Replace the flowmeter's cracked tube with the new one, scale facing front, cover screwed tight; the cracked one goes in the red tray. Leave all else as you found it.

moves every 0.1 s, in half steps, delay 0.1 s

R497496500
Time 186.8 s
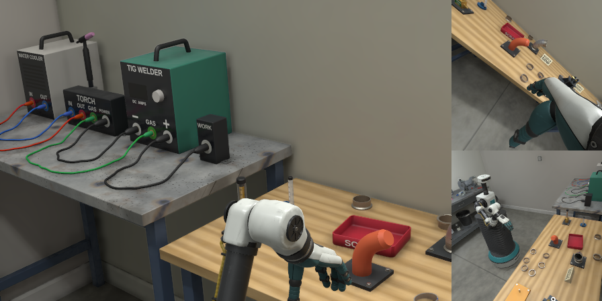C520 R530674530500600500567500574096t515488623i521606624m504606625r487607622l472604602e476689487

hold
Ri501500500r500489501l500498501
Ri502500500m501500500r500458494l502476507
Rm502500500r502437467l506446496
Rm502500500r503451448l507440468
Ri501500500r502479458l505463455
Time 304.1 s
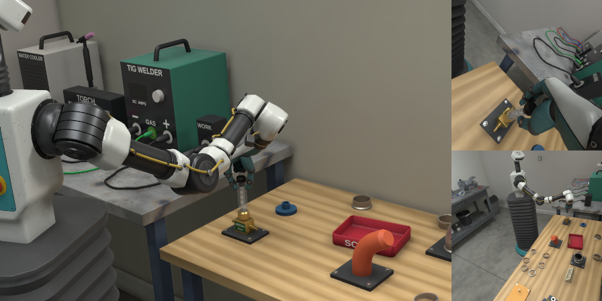C520 R500689704501600500416501554022t514525624i525558626m506565625r490540566l479539559e472651636

R499498502502612501500t502521494i497491496m499488496l500500497
R499496502500616500500m499488495r500500497
R499496502501620498500r500500497l501501497
R502496501501618498500i498490496r500500497
R500496500501618498500r500500497l501501498
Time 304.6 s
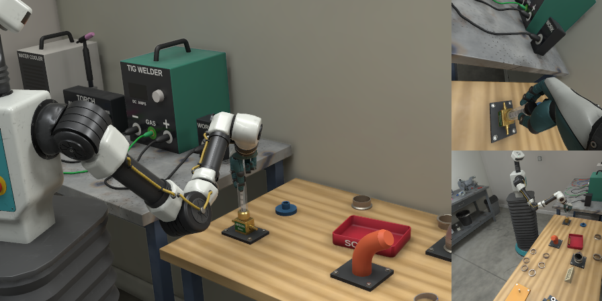C520 R500689705500600500495500600016t516530623i523558625m506564625r490540562l479540555e467668618

R501496498501618498500t500516495r500500497l500500498
R501496498500620497500
R502496497498620499500r500501497l500500498
R501496496498618499500
R501496496498618499500
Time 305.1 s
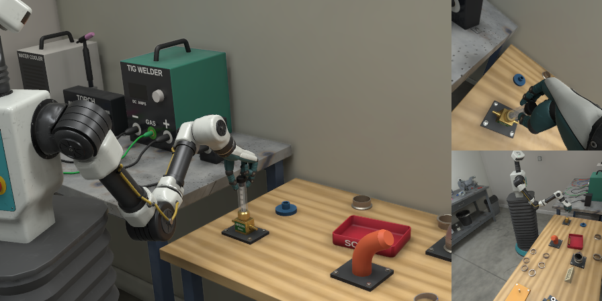C520 R500689705499600501581500559016t516530623i523559625m506564625r490541558l479540552e446675626

R499496494498618499500t499516495r499501499l500501499
R499496494497618500500
R499496494497618500500
R498496493497618500500r500502499
R496496495497608500500
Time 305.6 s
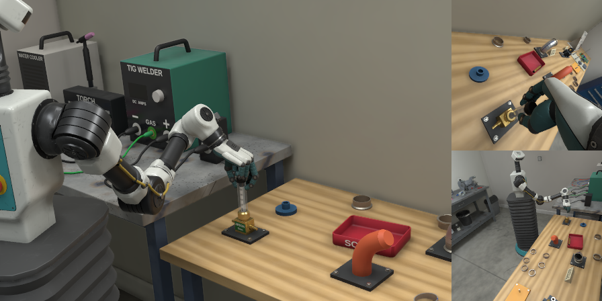C520 R501689706500600501594500465016t516530624i523558625m506563625r490542556l478541551e439665644

R495496494497584500500
R494496495499552502500
R494494495499526502500
Rt498516495i499491497l500501500
hold
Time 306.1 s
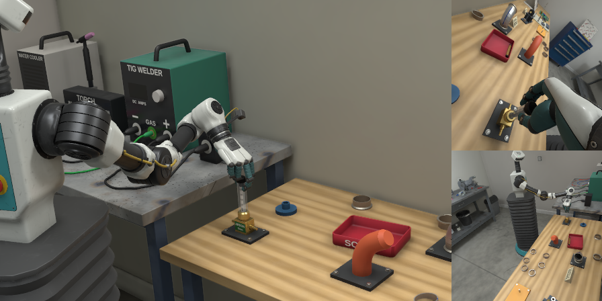C520 R502689705502600501563500423016t515530624i523558625m506563625r490543556l478541551e444651655

hold
R497496498500500500500
hold
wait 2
R497496498500500500500
hold
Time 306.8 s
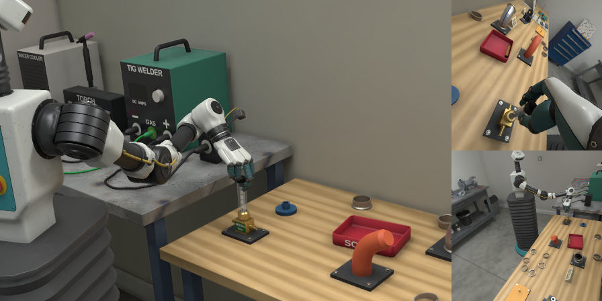C520 R502689705502600501563499422015t515530624i524557625m506563625r490543556l478542551e444650656

hold
hold
R497496498500500500500
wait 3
R495496496500496503500t499515495i498494497
R492496497499492504500t499507498i499497499m500495498
R492496497499492504500t500499500i500501500m500501500
R492496497498490503500t500498500i500502500m500503500
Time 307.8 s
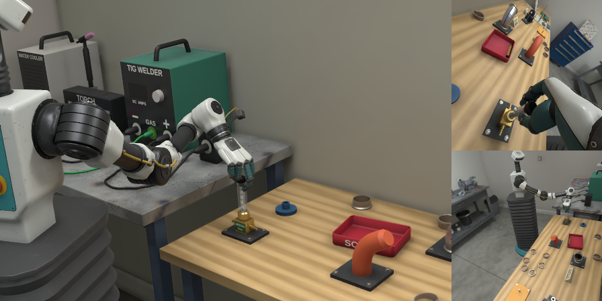C520 R502689705501600501565500424018t515529624i524559625m506564625r490543556l478542551e444651655

R492496497499480502500t499496500i500504500m500504500
R494496498500464500500t499495500i500509500m500505500r500499502l500499501
R495496496500432500500i500510500m500503500r500498506l501498505
R497498498500404500500t500499501i499507500r500499504l500499503
R497498498500388500500i499502500r500497504l501498505
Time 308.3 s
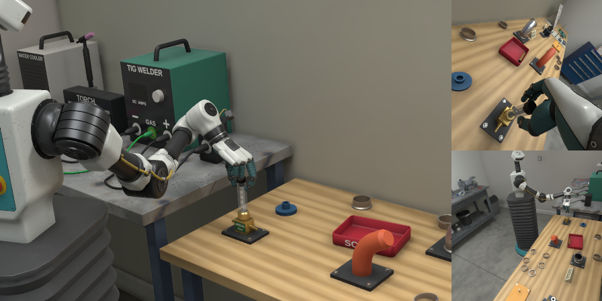C520 R501689705499600500591501458031t514524624i524570625m506569625r490542560l478540555e440661648

R497498498501382498500i500499500m501500500r500498504l501499504
R497496498500380497500
R497496498500382497500i500499500r500500502l500500502
R496496499500382500500r500500502
R497496498500382500500l500500501
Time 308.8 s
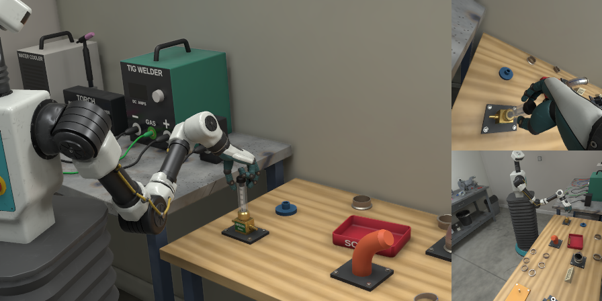C520 R501689705500600500590500544030t514524625i524569625m507569625r490540564l479539559e440673633

R497496498500382500500r500501501
R497496498500382500500
R495496496500382500500
R495496496500382503500
R497496498500382503500
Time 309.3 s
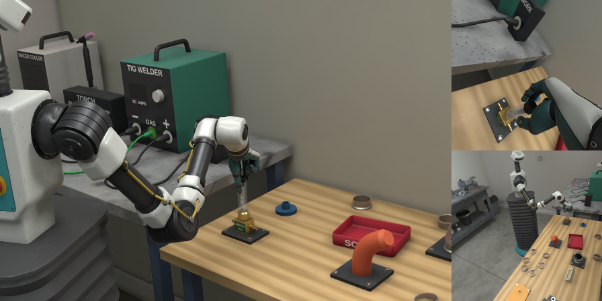C520 R500689704501600500501500600030t514524625i524569625m507569625r490540566l479539559e463671618

R500496497500384503500
R500494497499384502500
R498494496499386502500
R496494499499394502500
R497496498500406500500
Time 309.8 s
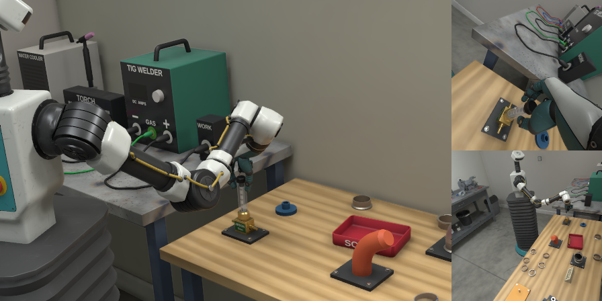C520 R501689704500600500419501559030t514524625i524569625m507569625r490540566l479539559e472654633

R497494498500418500500
R496494495500432500500
R495494496500452500500
R495496496500476500500
hold
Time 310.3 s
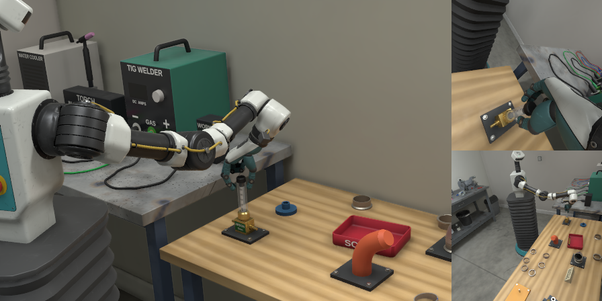C520 R500689704500600500401500514030t514524625i524569625m507569625r490540566l479539559e471640647

hold
R497496498
hold
Rt501504500i500498500m500497500
Rt501506500i500496500m500495500
R497496498501502498500t500506500i500496500m500495500
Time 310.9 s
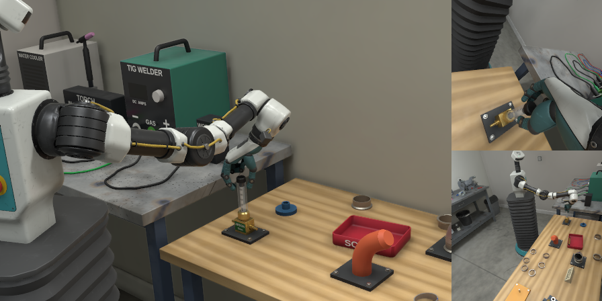C520 R500689704500600500401500513028t515525625i524568625m507569625r490540566l479539559e471638648

R497496498501506498500t500501500i500496500m500495500
R495496496500508500500i500496500m500495500
R495496496500518500500t500500499i500495500m500500499
R497498498500528500500i500495500m500500499
R498498496500548500500i500495500
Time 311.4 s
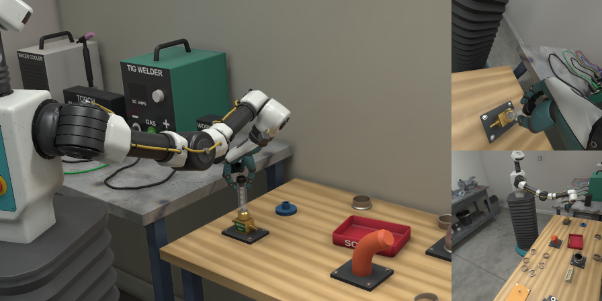C520 R500689704500600500402500519021t515526625i524562625m507563626r490540566l479539559e471641646

R498496499500570500500t501504500i500499500m500498500
R497496498500586500500t502513497i499496498m499494498r500500499l500500499
R498496499500598500500t503520494i498492496m499490496r500500497l501500497
R497498500501610498500t503522493i498489496m499489495
R497496500501618498500m500488495r500500497l501501497
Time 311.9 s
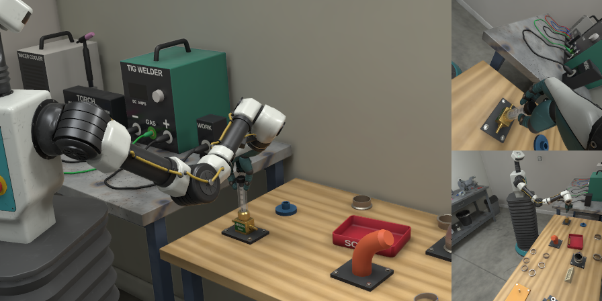C520 R500689704500600499428501570017t515530624i524560625m506564625r490540564l479539558e472658629

R497496500503618500500t502519494r500500497
R499496502503618500500l500500498
R500496500500618500500m499488495r500500497l500500498
R500496500500618500500
R500496500500618500500t501519494i497489496r500501497l500501498
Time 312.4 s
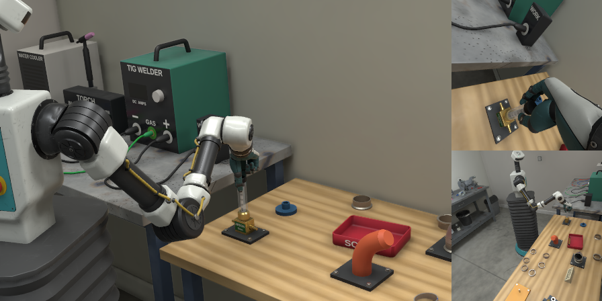C520 R500689705499600500529500596016t515530624i525560625m507564625r490540559l479540554e456674620

R500496500500618497500
R501496498498618499500
R500496497498618499500r499501499l500501498
R500496497498618499500
R500496497497618498500
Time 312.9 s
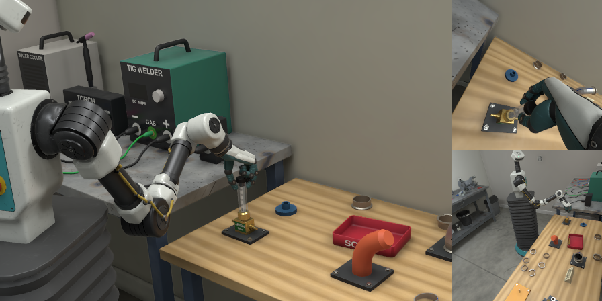C520 R501689705499600501593501538017t515530624i524560625m506564625r490541557l478541552e441673632

R500496497498618499500r500501499
R500496497498618499500
R498496496500614500500
R498496496500590500500
R498496496500562500500
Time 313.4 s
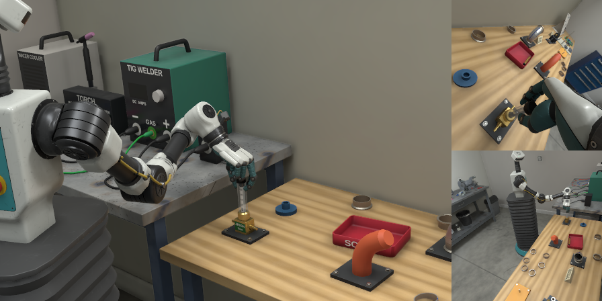C520 R501689705500600500583500444017t515530624i524560625m506564625r490542556l478542551e441658651

R495496496500532500500
hold
hold
hold
R497496498500500500500
hold
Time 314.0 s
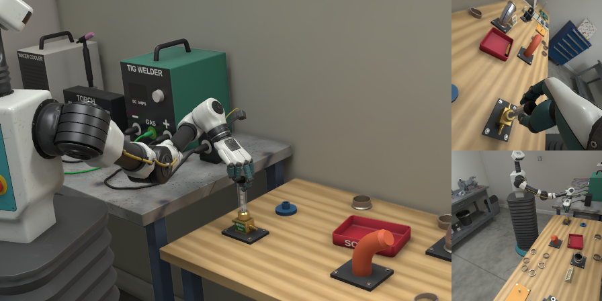C520 R501689705500600500563500422017t515530624i524560625m506563625r490542556l478542551e444650656

hold
hold
R496496499500496500500t500512497i499494498m500493498
R496496499500492500500t500502500i500499500m500499500
R496496499500490500500t500498500i500502500m500502500
R496496499500488500500t500497500i500504500m500504500
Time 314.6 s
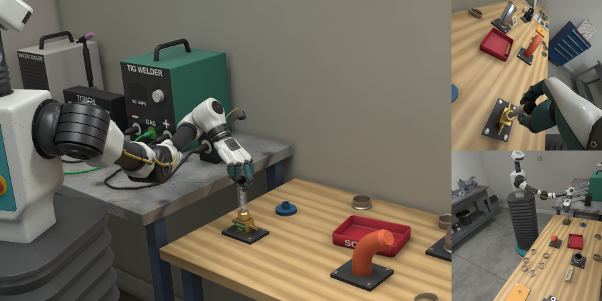C520 R501689705500600500565500424019t515528625i524561626m507564626r490542556l478542551e444650655

R496496499500478500500t500495499i500508499m500505499r500499501l500499501
R497496498500464500500i499508500r500497503
R497498498503432500500t500499500i499505500m500501500r500498506l501498505
R497498500502404501500i500501500l501499504
R497498498500388500500l501498504
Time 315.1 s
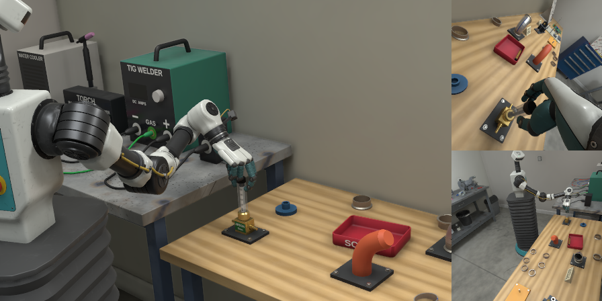C520 R501689705500600500582500443031t515524624i523570625m507569625r490540559l478540553e441657651

R497496498500382497500r500500502l501498503
R495496496500380497500r500500502
R497496498501382498500r500500502l500500502
R497496498500382500500r500500502
R497496498500384500500r500500502
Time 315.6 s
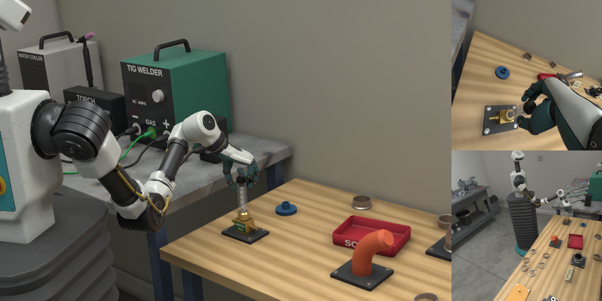C520 R501689705500600500593500536029t515525624i524569625m507569625r490540564l479538558e440673633

R497496498500384500500l500501501
R497496498500382500500
R495496496500380500500
R495494496500382503500
R497494498500384503500
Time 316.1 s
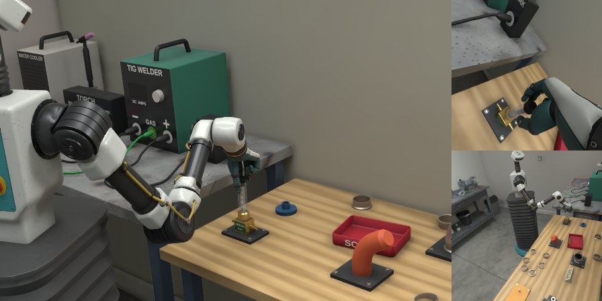C520 R500689704501600500521500598029t515525624i524569625m507569625r490540566l479539559e459673618

R498496499499384502500
R498496499499384502500
R498494499499384502500
R497494498500394503500
R497494498502406501500
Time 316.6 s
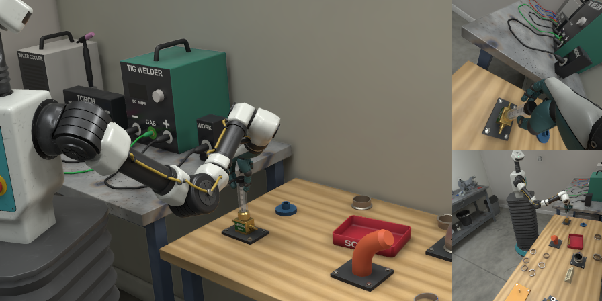C520 R500689704501600500430501572029t515525624i524569625m507569625r490540566l479539559e472658628

R496494495500418500500
R496494495500434500500
R495496496500452500500
R497496498501474498500
hold
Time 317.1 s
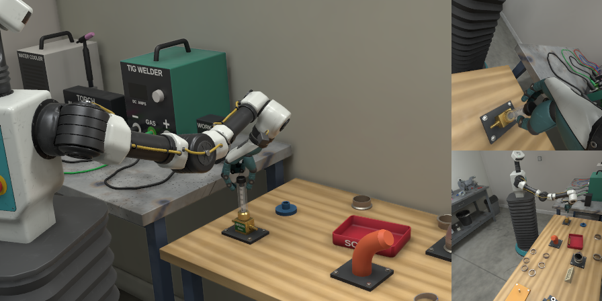C520 R500689704499600500401499516029t515525624i524569625m507569625r490540566l479539559e471640647

hold
hold
R497496498498502499500t500502500i500499500m500498500
R496496499498506499500t500505500i500496500m500495500
R494496498500508500500m500495500
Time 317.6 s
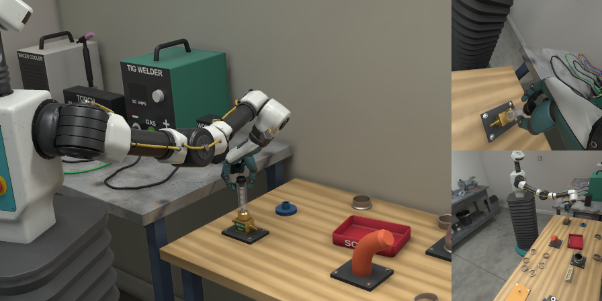C520 R501689704500600500401500512028t515525624i524569625m507568625r490540566l479539559e471638648

R495496496500510500500t499499500i500496500m500495500
R497496498500520500500i500496500m500495500
R497498498500534500500i500496500m500499500
R497498498500556500500i500496500
R497498498500572500500i500496500
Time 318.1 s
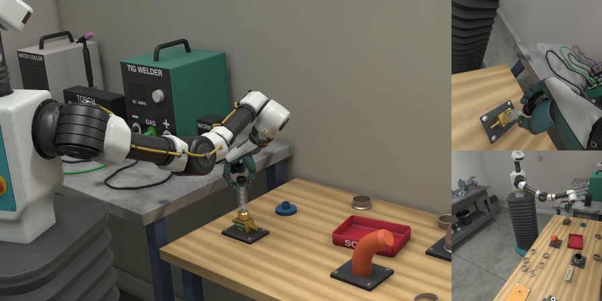C520 R500689704500600500404501527022t515525624i524562625m507563626r490540566l479539559e471644643

R498496499500588500500i500496500
R498496499503602500500t501503500i499499500m499497499
R497498500503612500500t501511497i499496498m499493497r500501498l500500499
R498498499501616498500t502519495i498492497m499489496r500500497l501500497
R499498502500618500500t502520494i498490496m500488495r500500497
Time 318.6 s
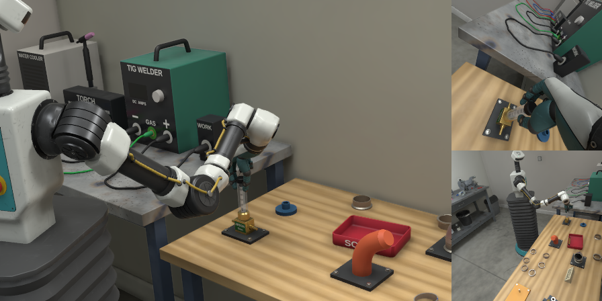C520 R500689704500600500448500585019t515528624i524560625m506564626r490540565l479539559e471662623

R499496502501618498500m500487494r500500497l501501497
R500496500501618498500i498490496r500500497
R500496500501618498500m499487495r500500497l500500498
R501496498500620500500i498490497r500500497l500500498
R501496498498618499500
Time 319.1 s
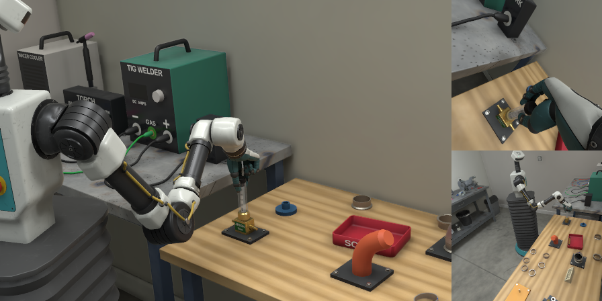C520 R500689705500600500543500590016t516530624i524559625m507563625r490540561l479540555e454675620

R501496498498618499500t501518494r500501497l500501498
R500496497498618499500
R500496497498618499500
R500496497498618499500t500518494r499501499l500501499
R500496497498618499500
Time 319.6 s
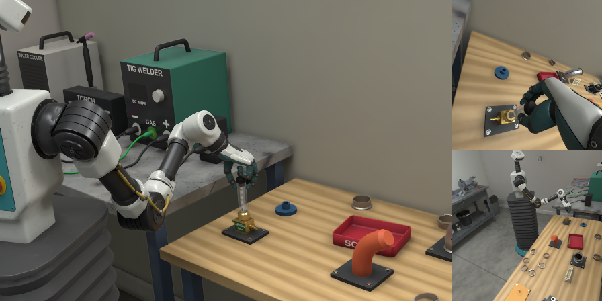C520 R501689705500600501600500503016t516530624i524559625m507563626r490541557l479541552e438668641

R500496497498618499500
R498496496498608499500r500502499
R497496498500584500500
R495496496500552500500
hold
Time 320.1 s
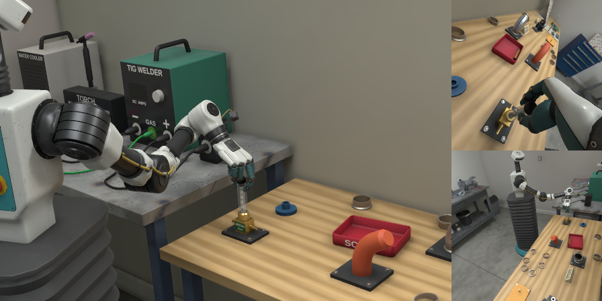C520 R502690705501600500571499430016t515530624i524559625m507563626r490543556l478542551e443653654

R494496498500508500500
hold
hold
R497496498500500500500
hold
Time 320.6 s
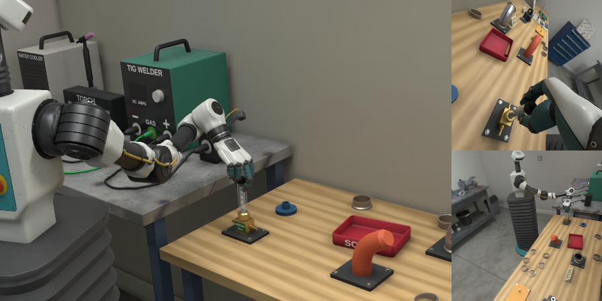C520 R502689705501600500563499422016t516530624i524559625m507563626r490543556l478542551e444650656

hold
hold
Rt499517495i499491497m499488495
R496496499502496501500t499508498i499496499m500494498
R496496499502492501500t500499500i500501500m500501500
R496496499502490501500t500498500i499502500m500502500
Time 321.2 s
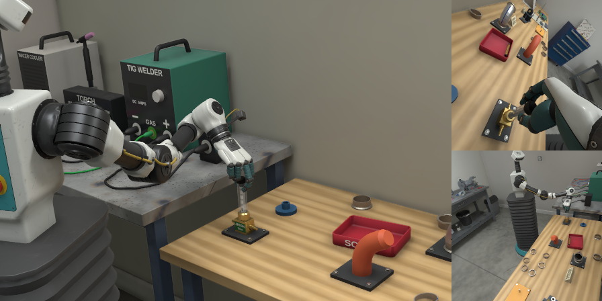C520 R502689705501600500563499423017t516529624i524560626m507564626r490543556l478542551e444650656

R496496499502488501500t500496500i500504500m500504500
R496496499500478500500t499495500i500508500m500505500r500498502l500499502
R497496498500464500500t499497500i500509499m500504499r500497504l501497503
R497498498500434500500i500505499m500501499r500498507l501498505
R497498498502404501500i500501500
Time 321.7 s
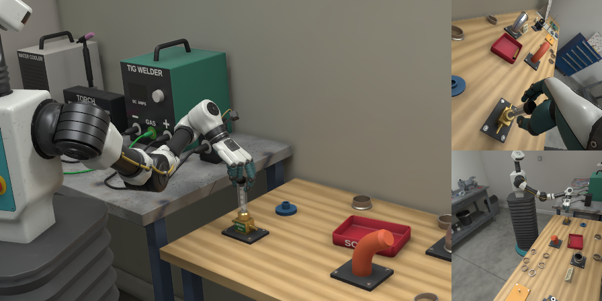C520 R501689705500600500577500437030t515524624i524569625m507570626r490541559l478539554e442654653

R497498498500386500500r500499503l500500502
R497496498501384498500t500501500r500500502l500500502
R497496498500382497500r500500502
R497496498498382499500r500500502
R497496498500384500500r500500502l500500502
